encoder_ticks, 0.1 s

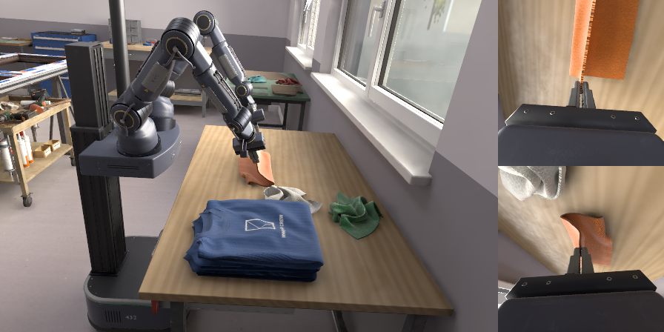R joints 11 35 6 112 25 17 58, 499 -144 908, 33 46 -83, -94 10 -32, 3. L joints -21 40 -17 108 -10 15 -76, 515 120 901, 33 -14 -93, -94 0 -34, 4. Torso joints 540. Base. Camera 425 -1348 1421, 4 91 -41, 100 -1 7
2177,2448,2119,3317,2335,2239,2704,3,1806,2507,1851,3278,1937,2221,1181,4,540,0,0,2048

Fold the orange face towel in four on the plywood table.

2180,2444,2124,3329,2339,2221,2700,0,1802,2509,1845,3282,1935,2214,1184,5,540,0,0,2048
